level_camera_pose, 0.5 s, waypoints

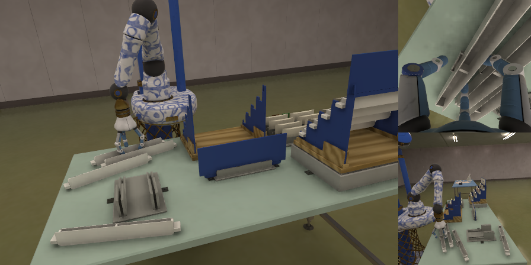R -337 467 1067, 0 100 0, 55 0 -83, 72, tips 0 -44 146, 38 22 147, -38 22 147. Base. Camera 492, -2 36 93, 100 7 0
R416617517500600500555500417072t500500500i500500500m500500500 B500500500

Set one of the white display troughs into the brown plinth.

R416617517500600500555500417046t500515503i488493500m512493500
